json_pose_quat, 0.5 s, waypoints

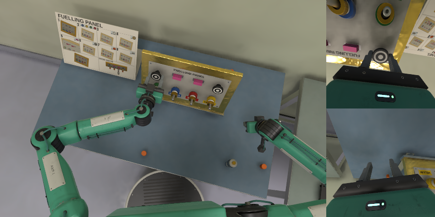R 447 -442 148, 32 -1 -95, 0 100 -1, 51. L 671 -7 271, 90 -32 -30, 34 94 0, 47. Base. Camera 239 -5 1324, 26 -2 -97, -8 -100 0
{"right": {"position": [0.447, -0.442, 0.148], "rotation": [0.164, -0.001, 0.986, -0.005], "gripper": 0.051}, "left": {"position": [0.671, -0.007, 0.271], "rotation": [0.582, 0.139, 0.795, -0.099], "gripper": 0.047}, "base": [0.000, 0.000, 0.000]}

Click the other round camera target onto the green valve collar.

{"right": {"position": [0.446, -0.442, 0.148]}, "left": {"position": [0.684, -0.012, 0.266], "rotation": [0.582, 0.139, 0.795, -0.100], "gripper": 0.037}}
